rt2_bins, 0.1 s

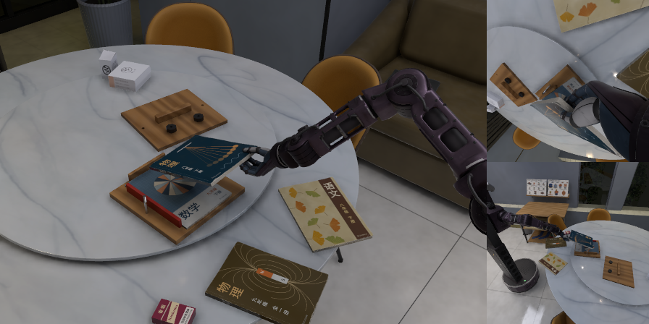R 305 -722 206, 44 -90 0, 0 0 -100, 4, tips 13 39 103, 18 55 104, 4 56 105, -10 56 101, -23 54 92. Base. Camera 797 194 1020, -36 -68 -63, -89 46 2

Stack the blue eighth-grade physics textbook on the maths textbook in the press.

0 130 131 127 128 128 128 255 128 128 128 128 128 128 128 128 128 128 128 128 128 128 128 128 128 128
